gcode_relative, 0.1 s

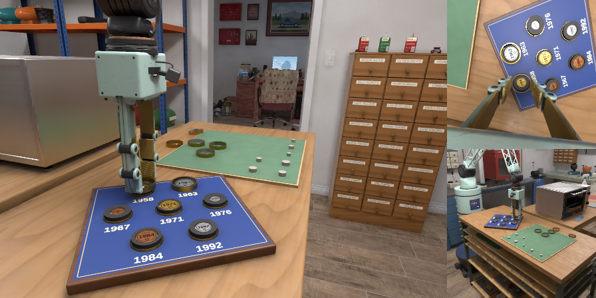R 751 74 917, -1 0 -100, -99 -14 1, 56. Base. Camera 291 -255 1155, 90 29 -31, 32 -95 2

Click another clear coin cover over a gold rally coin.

G91 G1 X0.2 Y0.0 Z-2.4 A0.0 B0.0 C0.0 S46.1
